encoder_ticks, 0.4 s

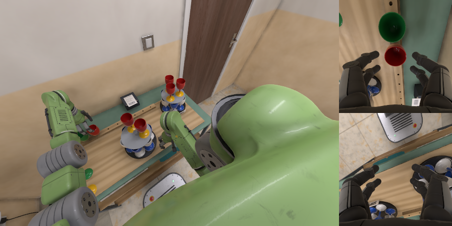R joints -3 -64 72 105 120 148 56, 285 -184 955, 0 1 -100, 38 93 0, 72, tips 18 -44 146, 18 44 147, -18 43 147, -18 -44 147. L joints -1 41 31 26 138 122 -48, 669 184 967, -1 0 -100, 99 -13 -1, 72, tips 19 44 146, 18 -44 146, -18 -44 146, -18 44 146. Torso joints 772. Base. Camera 93 -41 1607, 47 -33 -82, -57 -82 0
2009,1316,2868,3241,3417,3730,2682,72,18,-44,146,18,44,147,-18,43,147,-18,-44,147,2032,2511,2404,2346,3617,3435,1503,72,19,44,146,18,-44,146,-18,-44,146,-18,44,146,772,0,0,2048

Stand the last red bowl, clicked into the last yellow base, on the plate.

2009,1316,2869,3240,3417,3730,2682,72,18,-44,146,18,44,147,-18,44,147,-18,-44,146,2033,2510,2384,2355,3633,3406,1522,72,18,45,146,18,-44,146,-18,-44,146,-18,45,146,771,0,0,2048
